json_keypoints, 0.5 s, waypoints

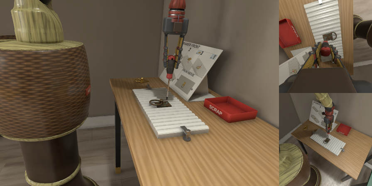R 546 71 199, -1 0 -100, -100 -10 1, 31. Base. Camera 430 -694 358, -2 93 -37, 100 3 4
{"arm": {"points": [546.8, 70.9, 318.8, 571.0, 73.5, 198.6, 520.4, 68.6, 199.0]}, "base": [0.0, 0.0, 0.000]}

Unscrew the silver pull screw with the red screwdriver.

{"arm": {"points": [546.1, 71.8, 315.6, 555.7, 69.4, 195.6, 536.0, 73.4, 195.7]}, "base": [0.0, -0.1, 0.000]}
